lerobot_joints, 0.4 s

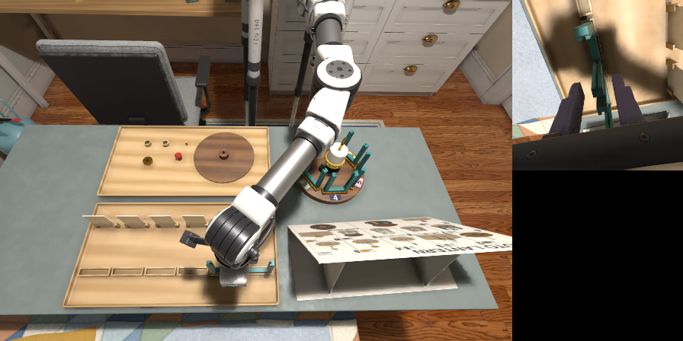R joints 4 89 93 42 87 86 51, 869 -302 912, -1 -3 -100, -99 12 1, 33. Torso joints 680. Base. Camera 984 -285 1509, -50 9 -86, 14 99 2
{"j1.pos": 4.0, "j2.pos": 88.9, "j3.pos": 92.8, "j4.pos": 42.0, "j5.pos": 87.1, "j6.pos": 86.5, "j7.pos": 50.9, "grip.pos": 30, "t1.pos": 679.5, "forward.pos": 0.0, "left.pos": 0.0, "turn_left.pos": 0.0}

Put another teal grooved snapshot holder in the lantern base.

{"j1.pos": 4.2, "j2.pos": 87.7, "j3.pos": 93.2, "j4.pos": 41.6, "j5.pos": 87.5, "j6.pos": 85.3, "j7.pos": 51.2, "grip.pos": 0, "t1.pos": 679.6, "forward.pos": 0.2, "left.pos": 0.0, "turn_left.pos": 0.0}
